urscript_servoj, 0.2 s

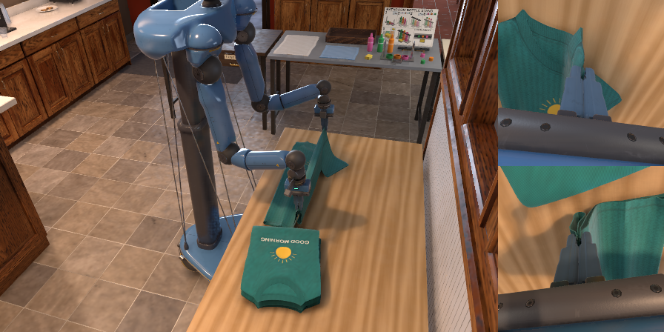R joints 16 5 105 2 -105 -106, 466 -320 931, 9 0 -100, -100 0 -9, 4. L joints 16 5 105 1 -105 -105, 468 318 931, 9 0 -100, 100 0 9, 4. Torso joints 773. Base. Camera 694 -1557 2034, -27 77 -58, 95 30 -4
servoj([0.2795, 0.0920, 1.8293, 0.0287, -1.8383, -1.8450]) # right
rq_move(243) # right
servoj([0.2717, 0.0949, 1.8267, 0.0239, -1.8348, -1.8328]) # left
rq_move(243) # left
set_torso([0.773])
set_base([0.000, 0.000, 0.0000])

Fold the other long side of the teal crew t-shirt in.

servoj([0.2822, 0.0730, 1.8740, 0.0263, -1.8565, -1.8484]) # right
rq_move(255) # right
servoj([0.2790, 0.0729, 1.8751, 0.0274, -1.8541, -1.8384]) # left
rq_move(240) # left
set_base([0.000, 0.000, 0.0001])
